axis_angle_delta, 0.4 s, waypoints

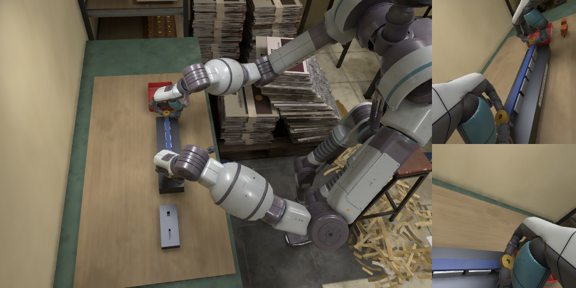R 760 -140 85, 0 1 -100, 87 -49 0, 11, tips 22 36 133, 26 80 134, 9 55 84. L 771 149 85, 0 0 -100, -68 73 0, 11, tips 24 -36 133, 26 -81 136, 9 -54 82. Camera 774 794 1126, -14 -59 -80, -99 16 6

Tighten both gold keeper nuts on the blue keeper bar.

right position: 0.2 -0.1 0.0; rotation: 0.00 -0.01 1.00 47.7; gripper: 1.8; thumb: 0.1 -0.4 0.0; index: -0.1 0.4 0.0; middle: 0.0 0.0 0.0
left position: 0.0 -0.1 0.1; rotation: 0.00 0.00 1.00 47.5; gripper: 2.1; thumb: 0.0 0.6 0.0; index: -0.1 -0.7 -0.1; middle: 0.0 0.0 0.6
